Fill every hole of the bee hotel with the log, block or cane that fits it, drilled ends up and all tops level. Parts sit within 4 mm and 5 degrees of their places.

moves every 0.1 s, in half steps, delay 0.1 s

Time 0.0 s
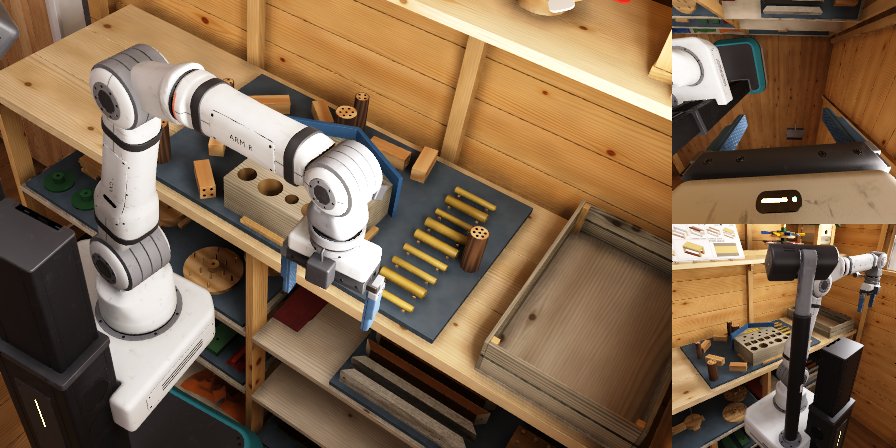C546 R516707410499600500587501451110e445663469

hold
B496500505
B487500518
B477499537
R499500497 B467499555
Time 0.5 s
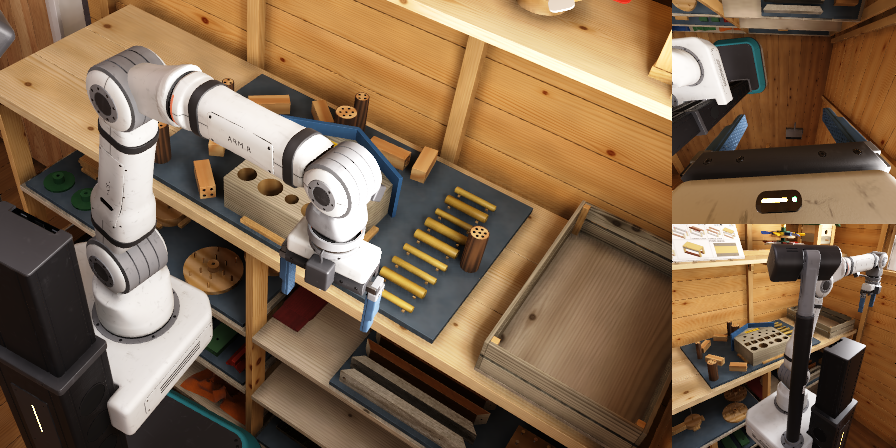C546 R515707409499600500588501452110e444663467

B461498568
R500500500 B460497574
B465497572
B473495559
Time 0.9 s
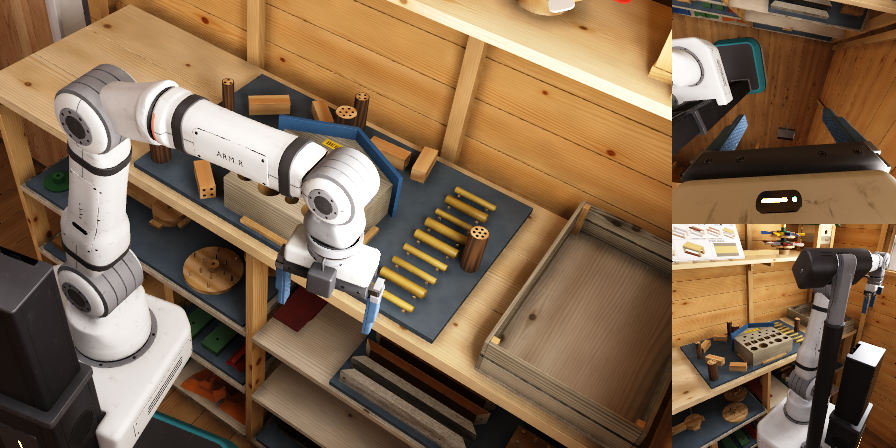C546 R515707408499600500594501466110e436663456

B485494535
R501502499 B494492512
R501500504 B491491497
B481491490
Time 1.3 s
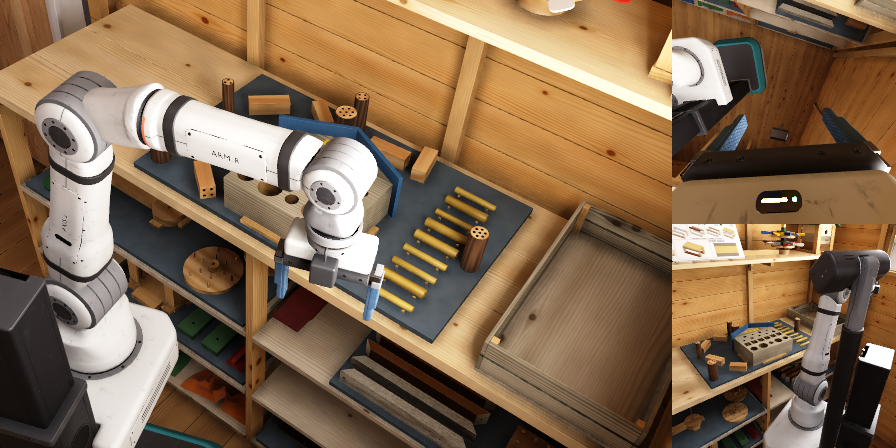C546 R515707412499600500597501474110e432663450

B470492476
R497500494 B461494463
B457495453
R500500497 B456497447
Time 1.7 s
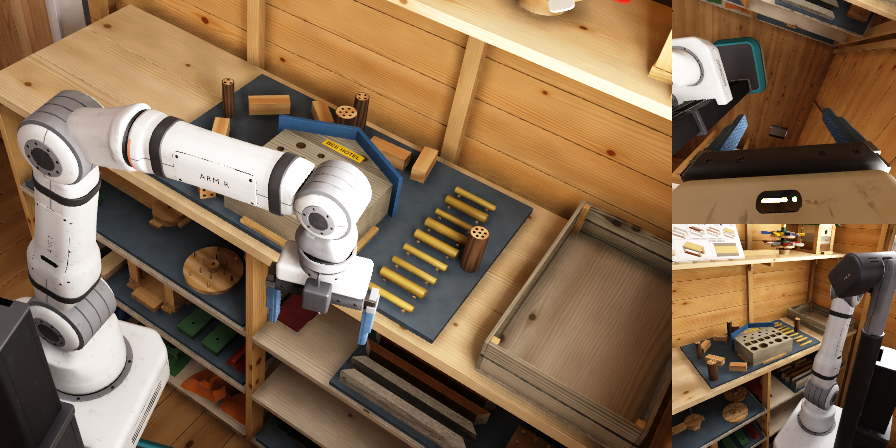C546 R512707398499600500597501474110e429663439

B457498445
R499500499 B461499447
B469500452
B480500460
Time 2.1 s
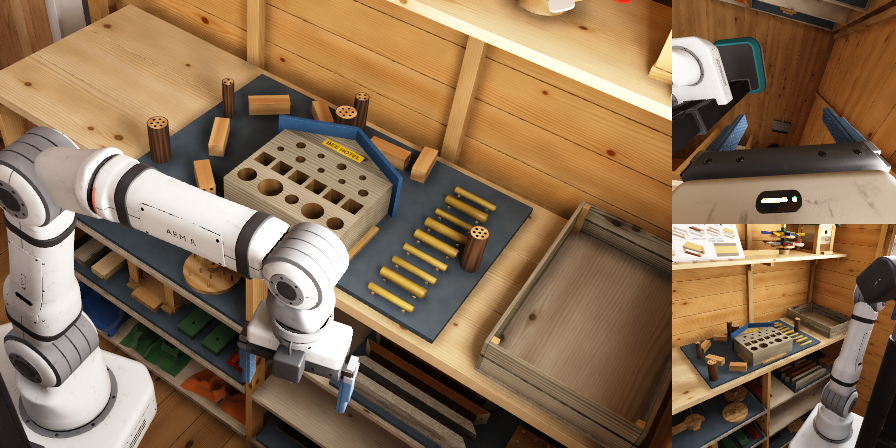C546 R505707374499600500595501467110e425663421

R502500504 B491502472
B497503475
B499504467
B500504450
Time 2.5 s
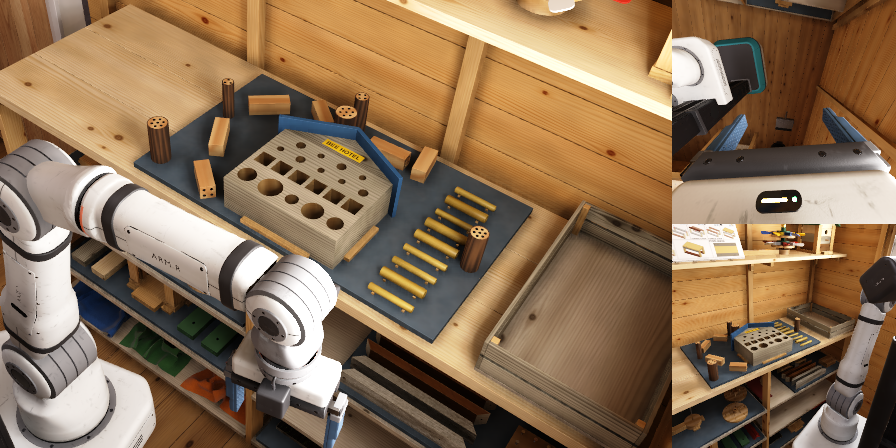C546 R503707365499600500592501462110e425663414

B500504434
B500505421
R498500499 B501505414
B501506414
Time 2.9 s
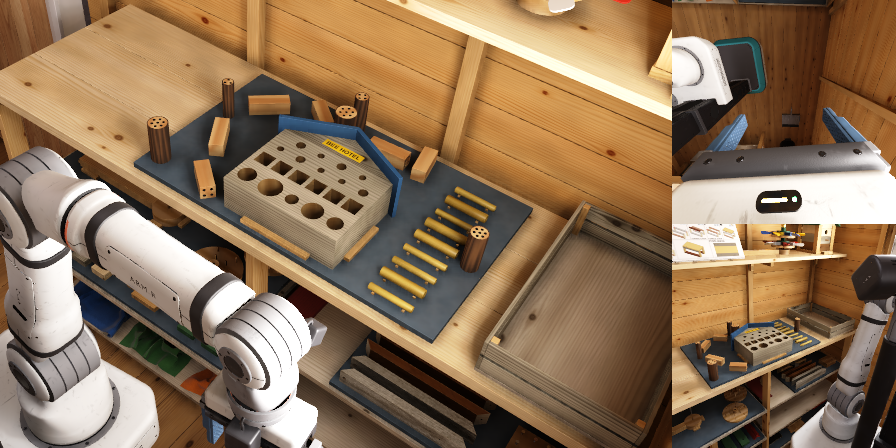C546 R497707353499600500587501451110e425663411

B501507422
B500508435
B501508452
B504509470
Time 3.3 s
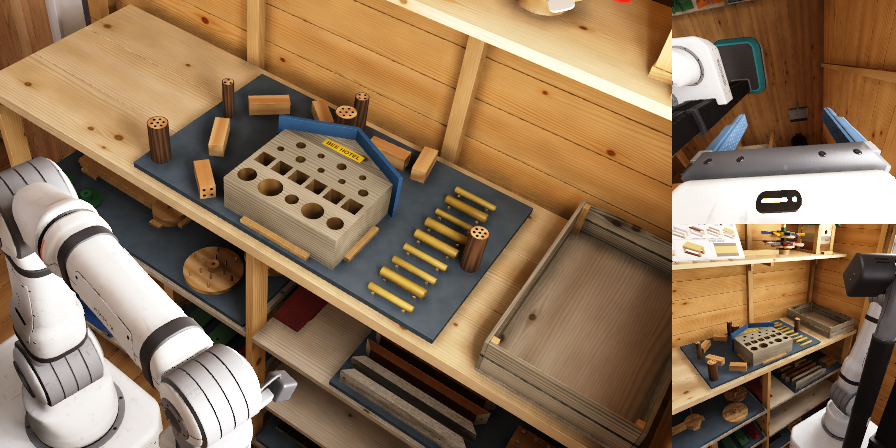C546 R486707337499600500577501436110e426663407

B512510478
R502498505 B524509474
B535508465
R505500504 B542507455
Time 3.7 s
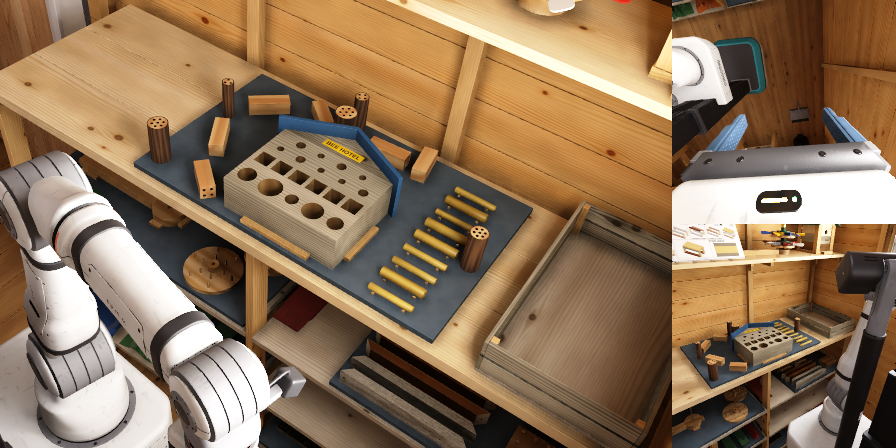C546 R490707341500600501576501435110e430663411

R502500501 B545506446
B545504442
B541503440
B534503445
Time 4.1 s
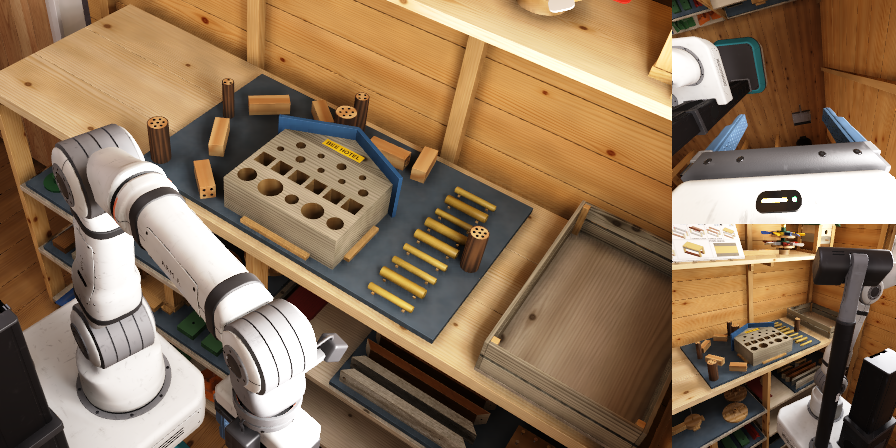C546 R499707352499600500573501432110e442663424

B523502453
B511502462
B508501482
R499500498 B518500510
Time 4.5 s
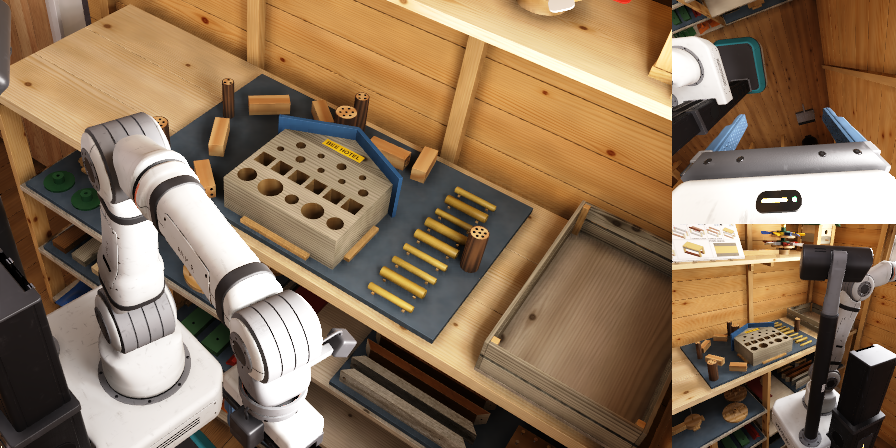C546 R499707354499600500568501427110e449663431

B530501534
R509500511 B538501550
B540500560
B535500562
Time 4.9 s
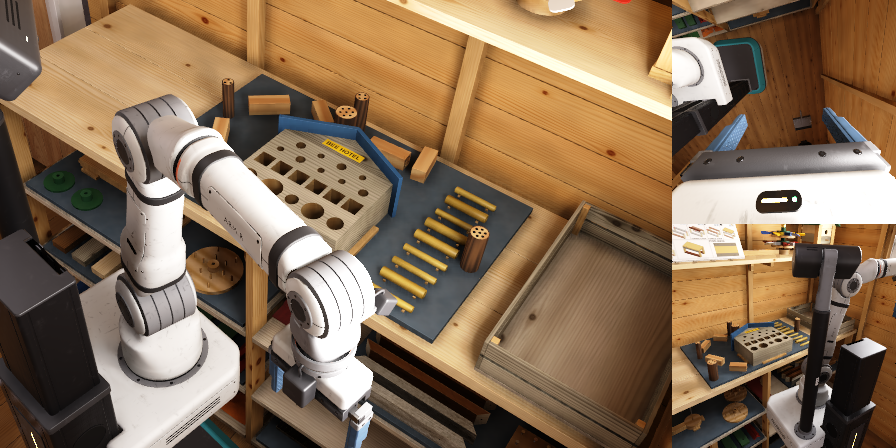C546 R515707370499600501574501433110e457663441

B524499551
B511499534
R496500494
hold
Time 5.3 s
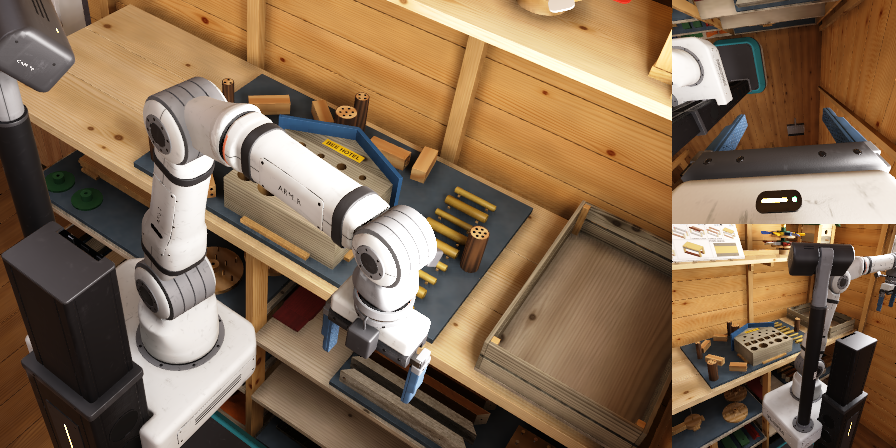C546 R529707385499600500580501440110e465663452

R498498499
hold
hold
hold
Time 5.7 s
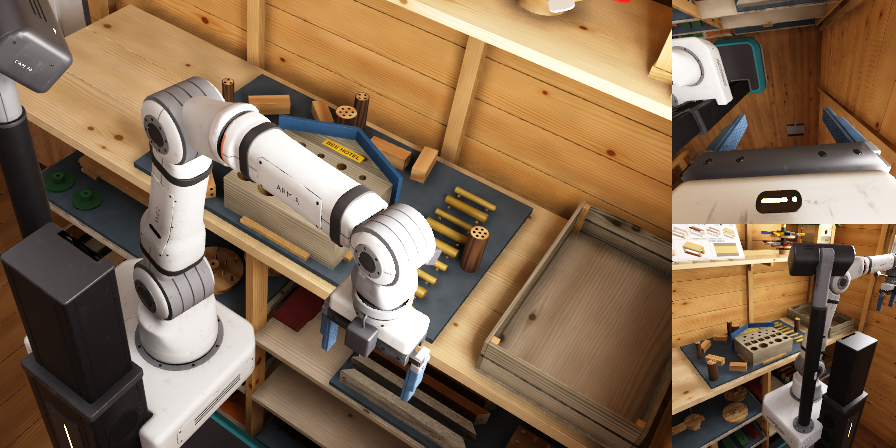C546 R529707385499600500581501441110e465663452

hold
hold
R497492534500504500460 B500500500
R493488570500510500460
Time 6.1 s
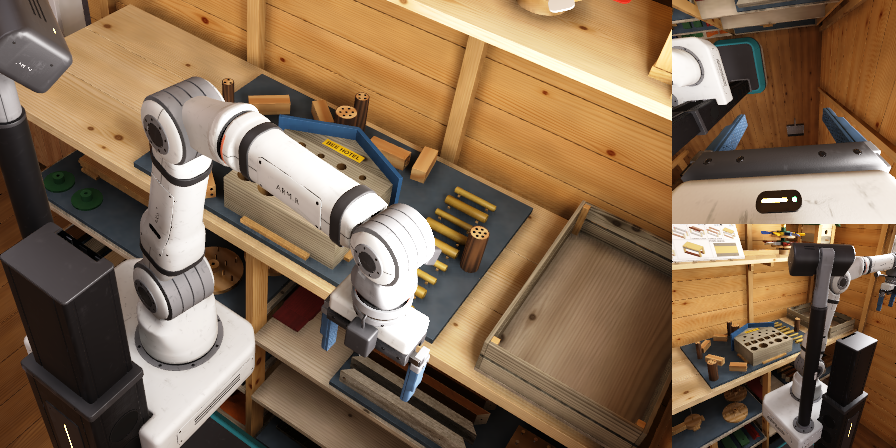C546 R529707386499600500580501440110e465663452

R490494598500512500460
R491504605500514500460
R492510607500514500460
R490512611501514498460
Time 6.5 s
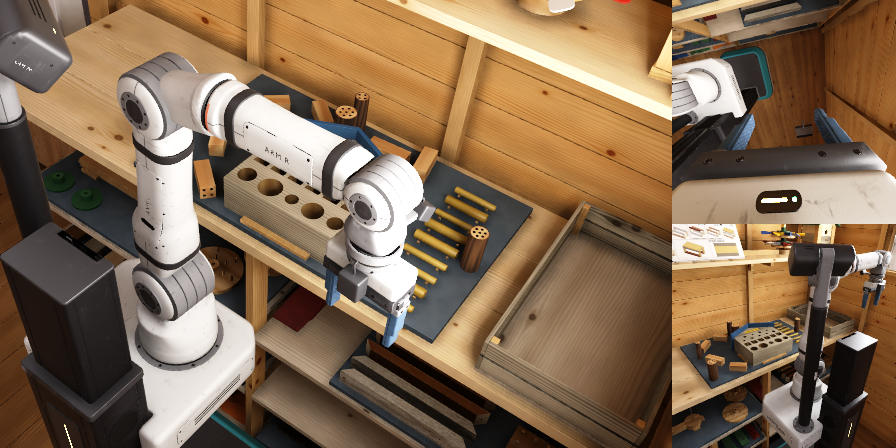C546 R527706407499600500574500433082e455661462

R490514611503516499460
R489514608502516501467
R491514609502514501500
R491514609503514499500
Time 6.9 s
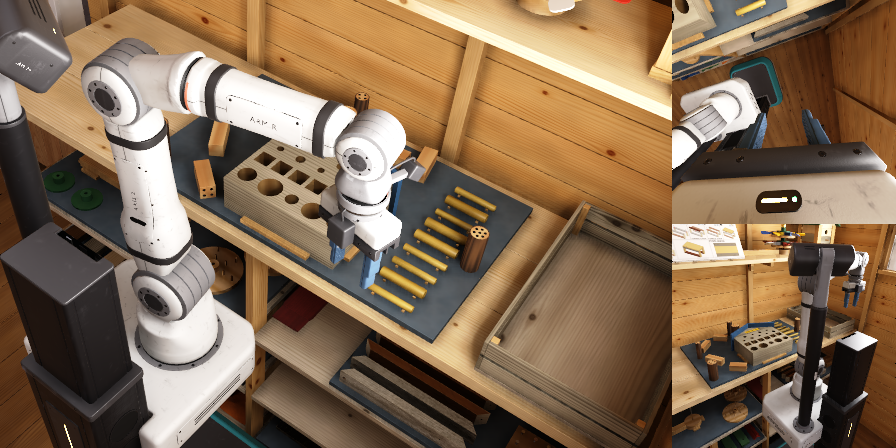C546 R525709431499600499566500425046e442662470

R491516609503514499500
R491516609502514501500
R491516609502514501500
R491516609503516499500
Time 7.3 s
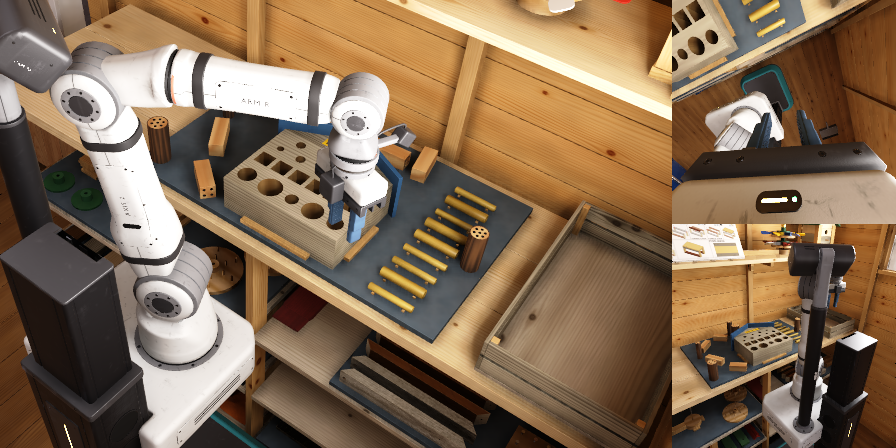C546 R523712452499600499559500419036e431664469

R491514609503516499500
R491516609502514501500
R493516610502514501500
R493516610502514501500
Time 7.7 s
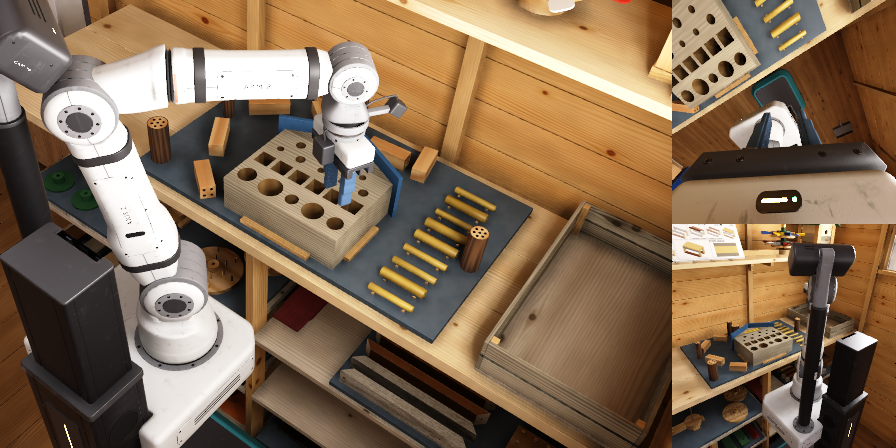C546 R520716479500600499548499412036e428664461

R493518610503514499500
R493518610503514499500
R493518610502516501500
R493520610502516501500
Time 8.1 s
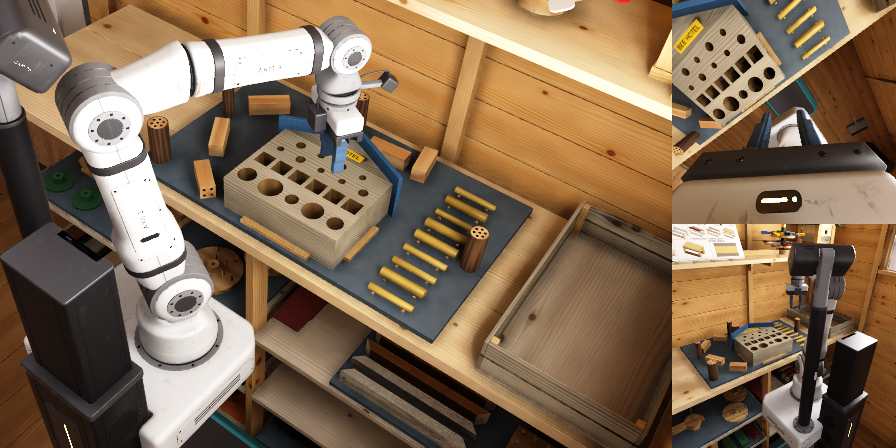C546 R518720502500600499538499408036e435663456

R494522608502514501500
R492522598504512502500
R495526578502510501500
R497526556502508501500
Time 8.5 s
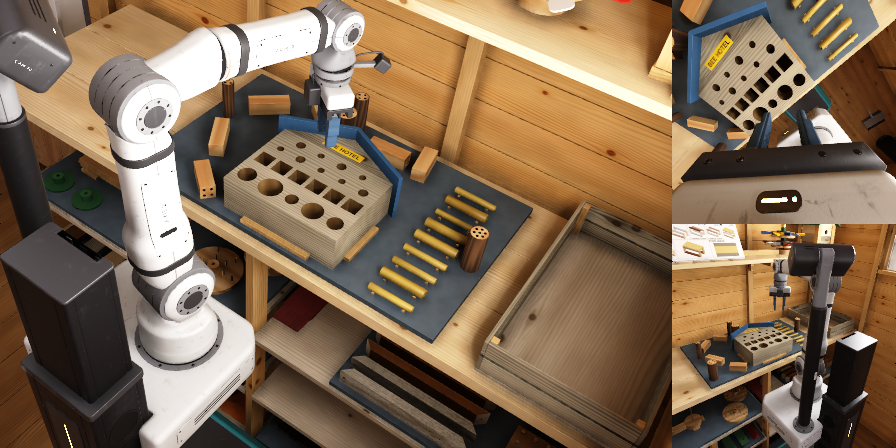C546 R516725524500600499529499404036e447662460

R500518531
hold
R500500500
hold
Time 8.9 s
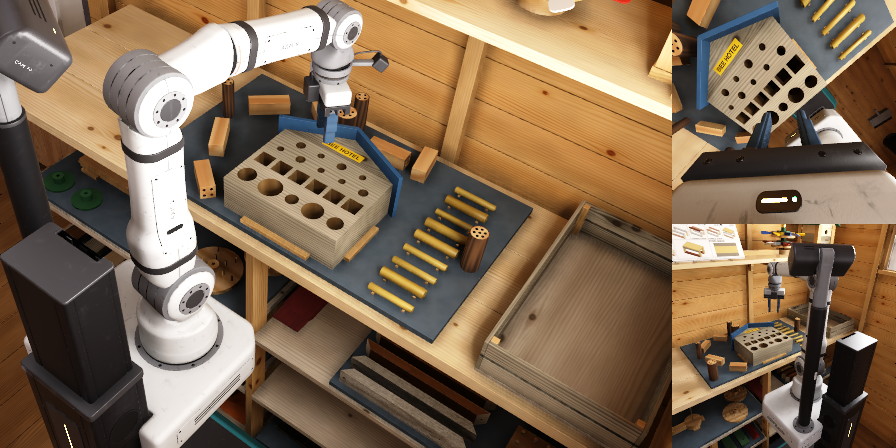C546 R516728530500600500526500403036e451661463

R504500500
R530498493500504496500
R559500484501508494500
R579514479501510494500
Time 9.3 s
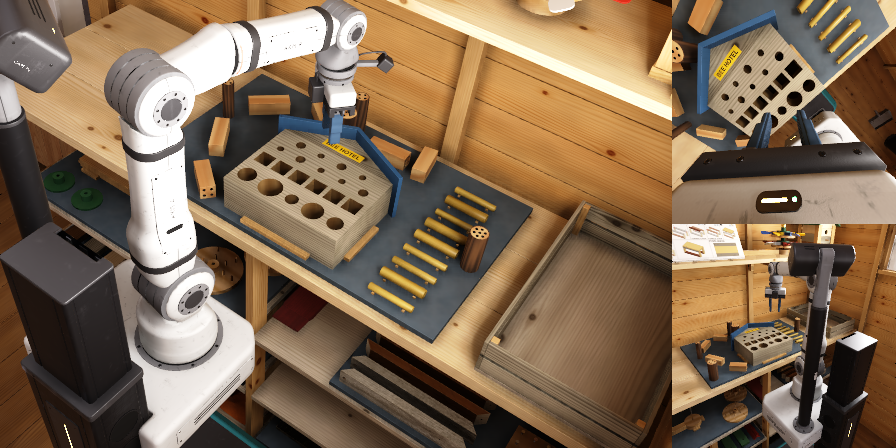C546 R520728529502600500524500403036e451661464

R589530477500510491519
R592538476500512491500
R593538474500512491500
R593538474501512489500
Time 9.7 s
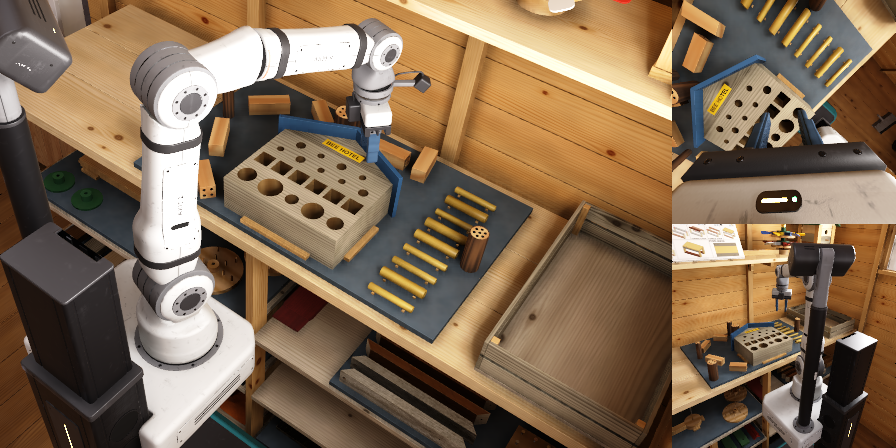C546 R539734524507600500516499401044e458662469

R593540474501512489500
R592540476501512489500
R594542477500512491500
R592540476500512491500
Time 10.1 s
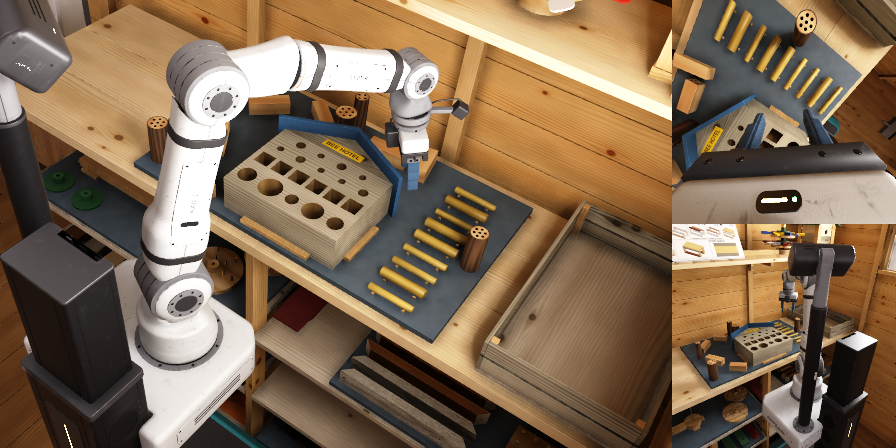C546 R560743518513599500507499400055e469663474

R593542474501510489500
R593542474501510489500
R590544475501512489500
R586544480500512491500
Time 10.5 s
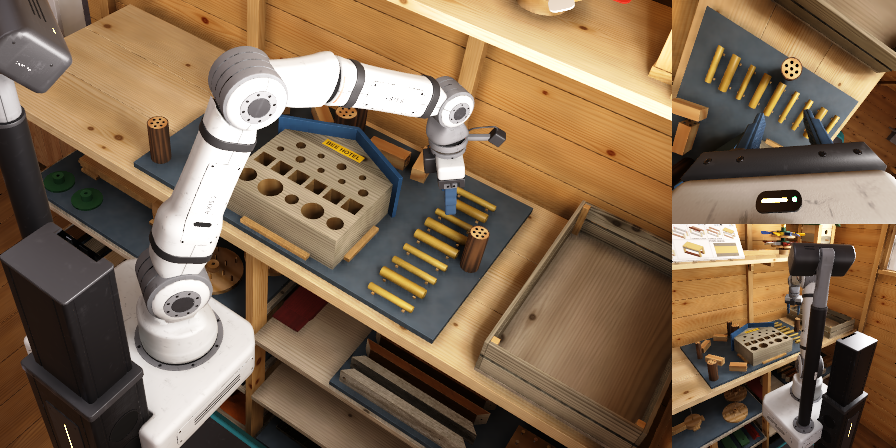C546 R580753512520598499498500400055e483667478

R577542480500510491500
R559542484499508493500
R537538489500504496500
R517522497
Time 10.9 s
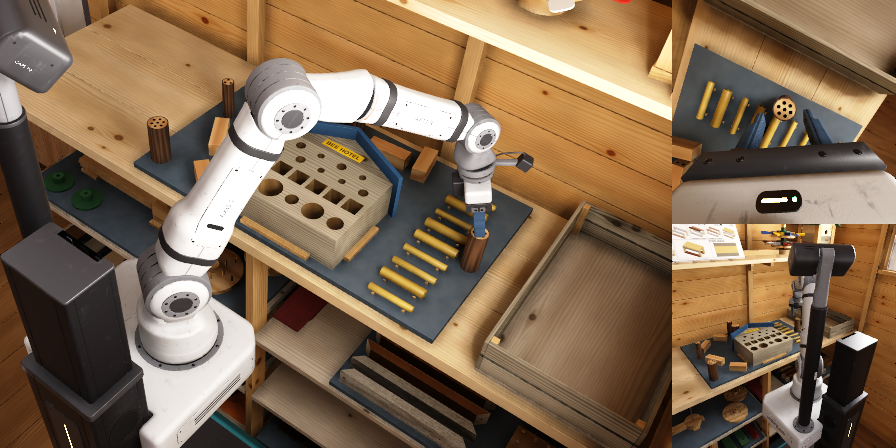C546 R594762508524597497491500400055e496673480

hold
R500498500
hold
R500502500
R500512500
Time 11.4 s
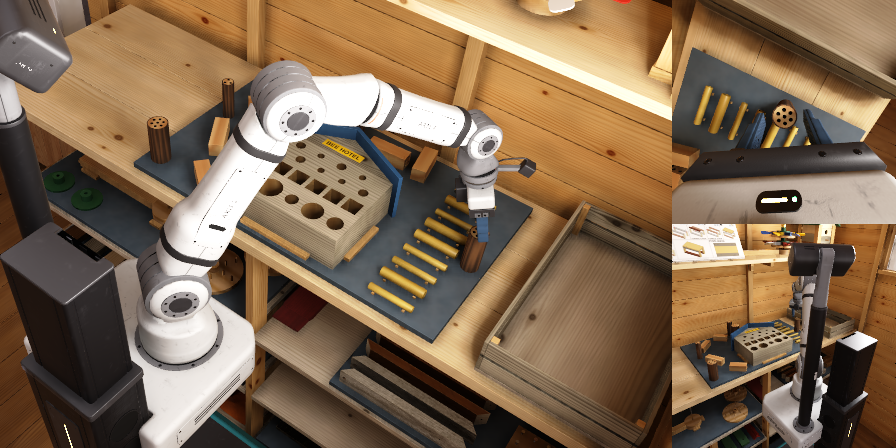C546 R596764508525597498491500400055e498674481

R498522499500502500500
R498528499
R499526502501500498493
R499518502
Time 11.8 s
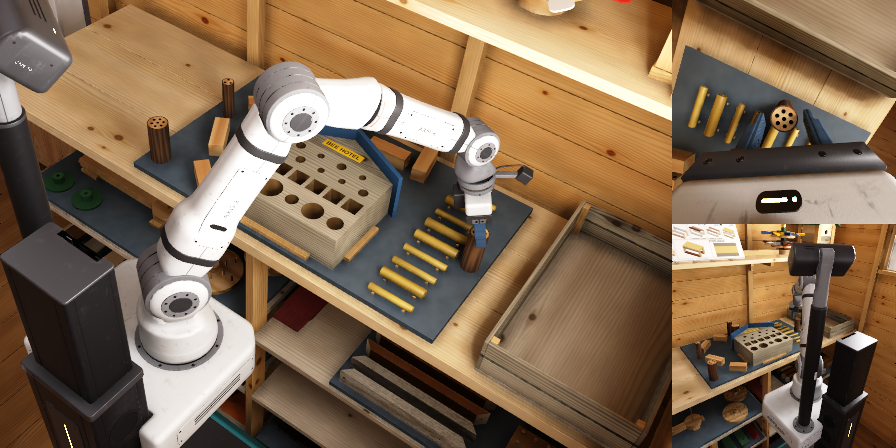C546 R596769508525597498490500400055e499674481

R500510500
hold
hold
R500500500500500500460
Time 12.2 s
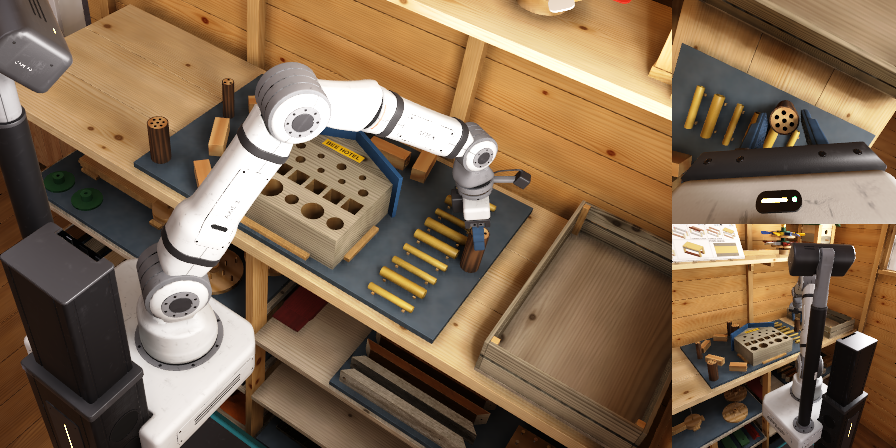C546 R595771508526597498491500400048e500675481

R500500500500500500460
R500500500500500500460
hold
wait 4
R500468500
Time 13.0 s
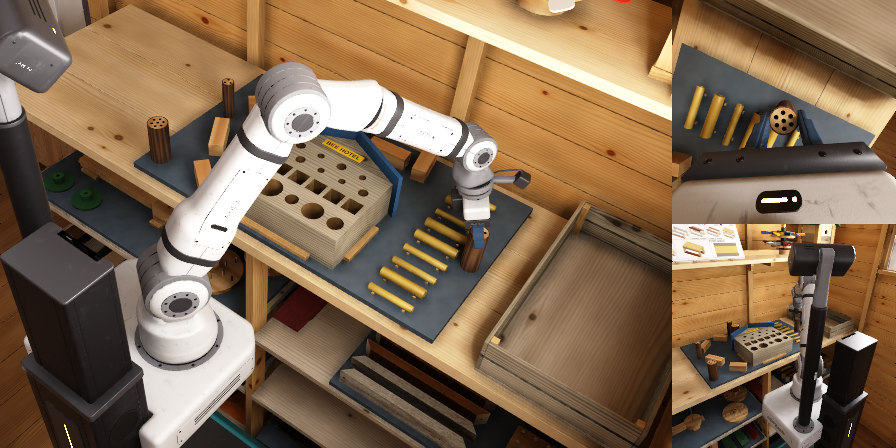C546 R595771508526597498491500400038e500675481

R495438502
R471434508500498500500
R446448516500496500500
R426456524500496500500
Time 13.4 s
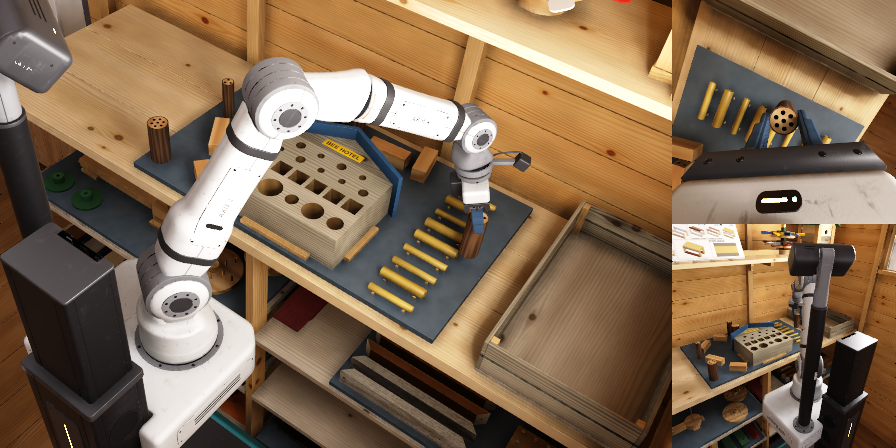C546 R592760510526597498492500400038e495672480

R413458527500494500500
R408462529499494502500
R406464528499494502500
R408464529500494500500
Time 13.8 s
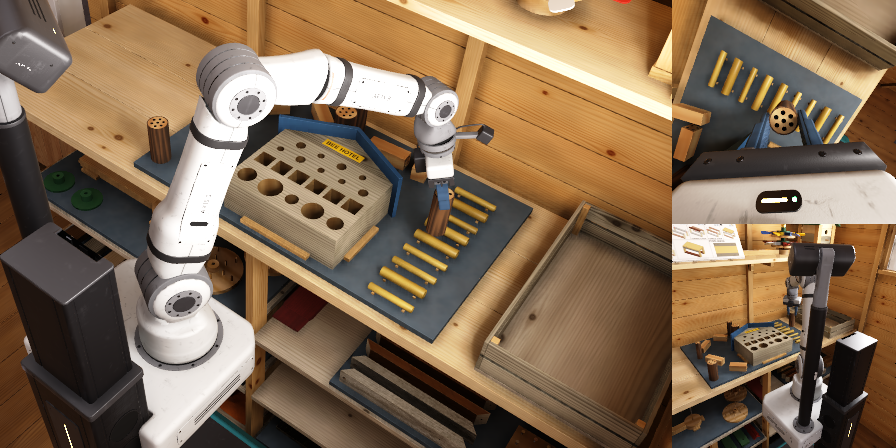C546 R573751515526597499496500400038e479666477

R405464529500494500500
R405468529501494503500
R405474531501494503500
R403484530500494500500
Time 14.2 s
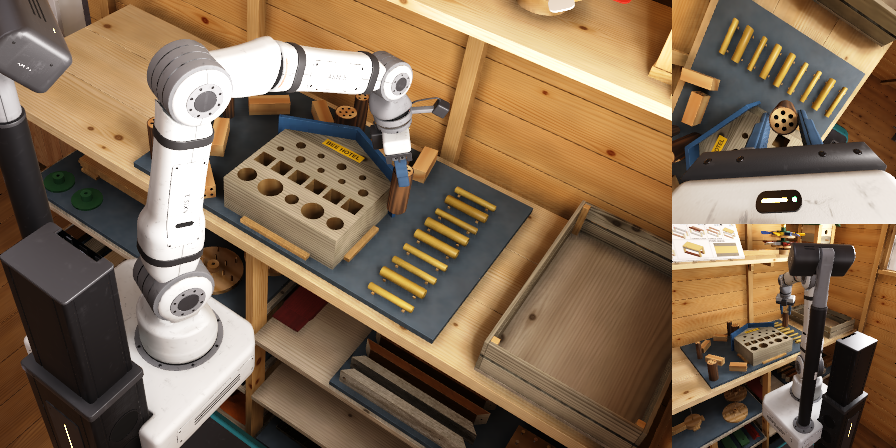C546 R552744522526597500500500400038e464662472

R400492531500494500500
R400496531502494501500
R402498532501494503500
R402500532501494503500
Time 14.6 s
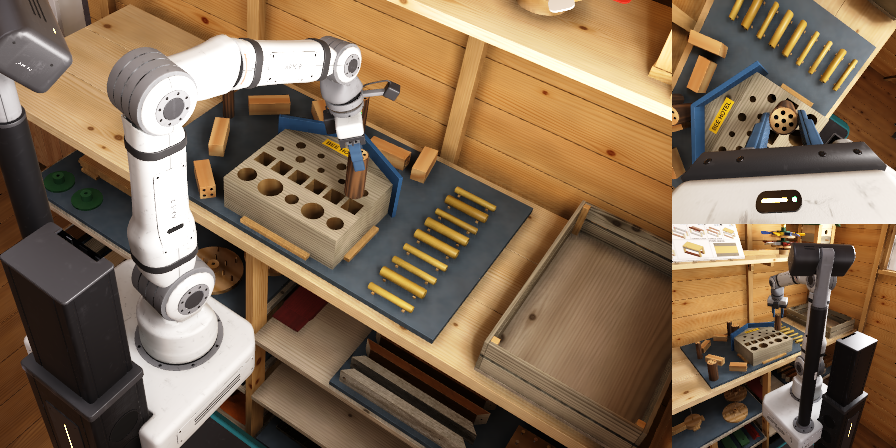C546 R530742529527596501505500400038e452661464

R402500532500494500500
R402500532500492500500
R402502532501492503500
R400504531501494503500
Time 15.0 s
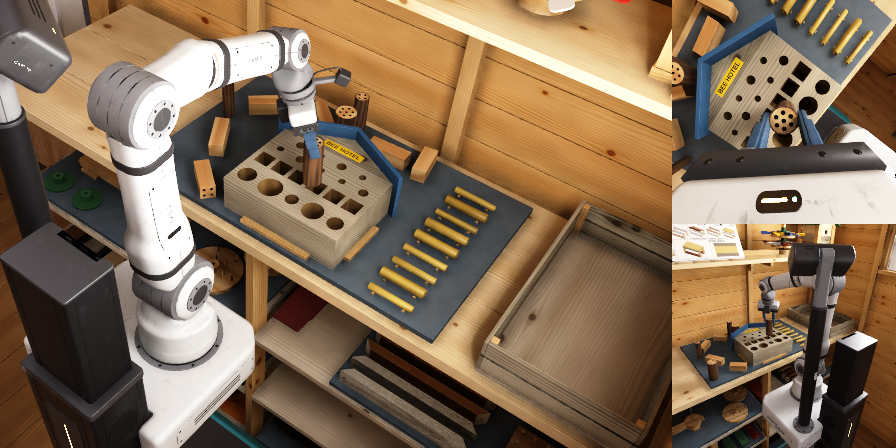C546 R509742535527596502510500401038e447662457

R402504532501494503500
R405504531502494501500
R412508530500494500500
R430516524499494502500
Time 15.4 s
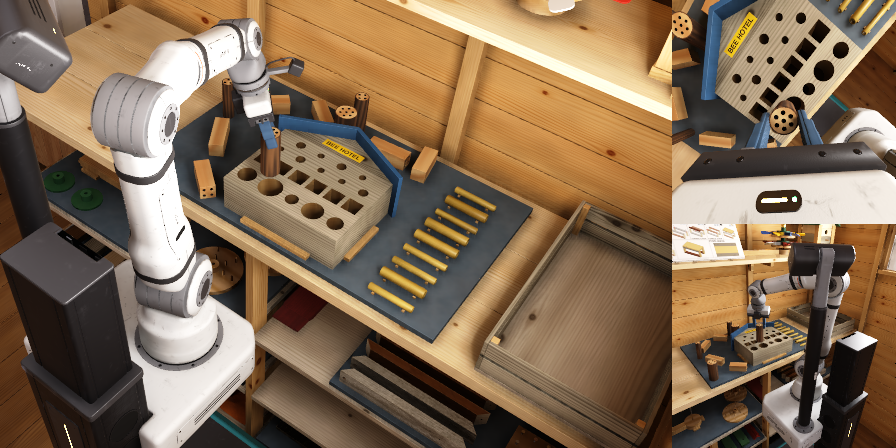C546 R488743542527596504515500401038e448662452

R451520518
R475514510
hold
hold
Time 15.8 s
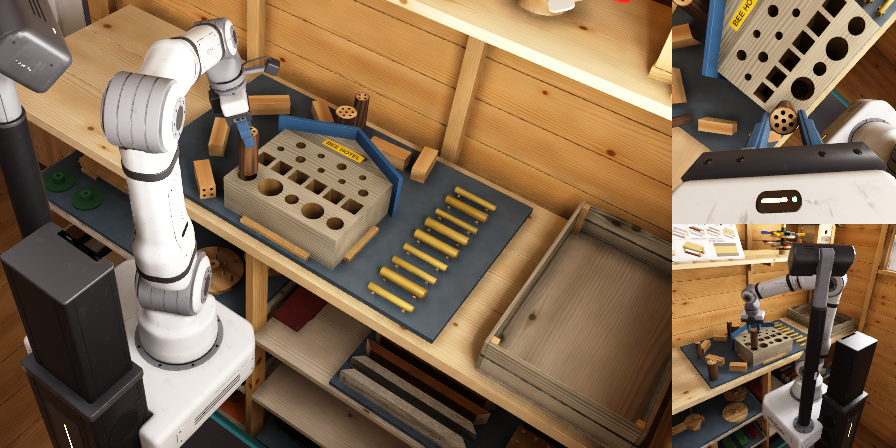C546 R479746545526596504517500401038e451662454

hold
R497510501
R497520501
R500522500
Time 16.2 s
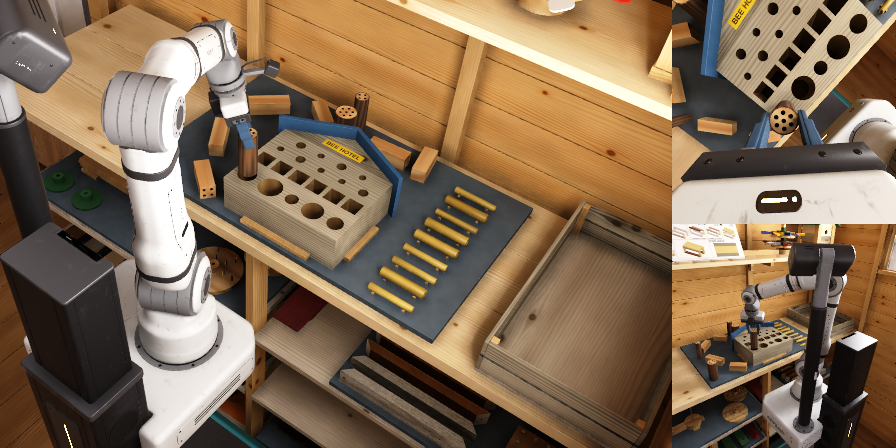C546 R479748545526596504517500401038e451662454

R500516500
R500508500
hold
R500500500
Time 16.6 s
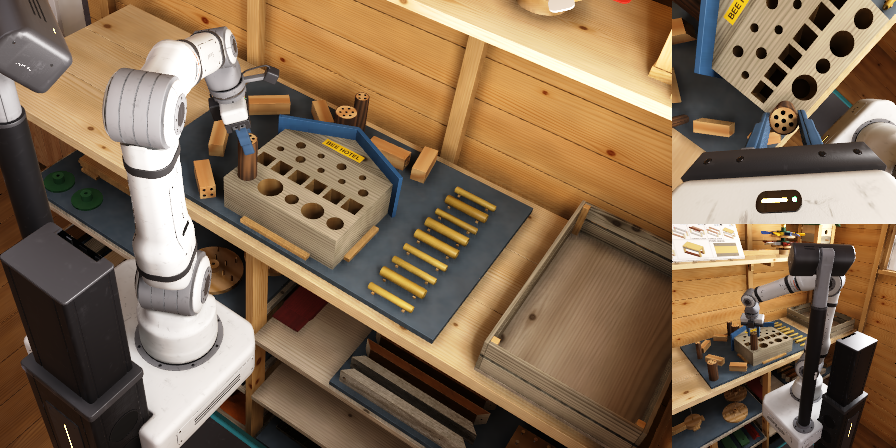C546 R479751545526596504517500401038e451662455

hold
R500504500
R500524500
R500548500
R500564500
